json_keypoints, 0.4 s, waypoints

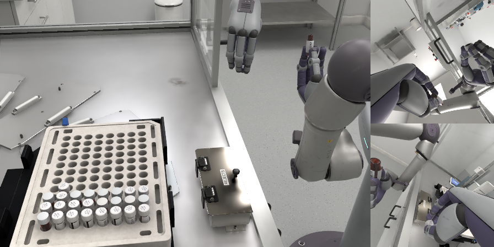R 476 184 215, 2 7 -100, -3 100 7, 10, tips 16 36 136, 23 62 138, 6 63 138, -12 58 134. L 332 162 251, 17 -29 94, -32 89 33, 1, tips 17 -42 136, 24 -65 139, 5 -55 137, -12 -55 134. Camera 402 1014 617, 21 -80 -57, -97 -25 0
{"right": {"points": [473.1, 175.7, 335.1, 476.2, 169.3, 214.4, 475.4, 199.2, 216.5], "thumb": [16.3, 36.0, 136.3], "index": [23.4, 62.4, 138.1], "middle": [5.5, 62.7, 137.9], "ring": [-12.3, 57.5, 134.1]}, "left": {"points": [311.7, 196.7, 138.3, 328.9, 170.8, 254.6, 335.4, 152.4, 247.7], "thumb": [17.0, -42.5, 135.8], "index": [23.6, -64.5, 138.7], "middle": [5.5, -54.8, 137.4], "ring": [-12.1, -54.7, 134.1]}}

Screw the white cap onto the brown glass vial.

{"right": {"points": [392.6, 176.7, 444.8, 396.9, 184.8, 324.8, 387.3, 202.1, 327.3], "thumb": [18.4, 53.5, 130.7], "index": [22.4, 51.2, 134.0], "middle": [5.5, 56.4, 135.3], "ring": [-12.6, 57.6, 134.1]}, "left": {"points": [311.9, 196.9, 138.2, 329.2, 170.9, 254.5, 335.7, 152.7, 247.7], "thumb": [25.7, -68.2, 124.4], "index": [21.6, -33.8, 122.8], "middle": [5.5, -55.6, 137.8], "ring": [-12.3, -54.6, 134.2]}}
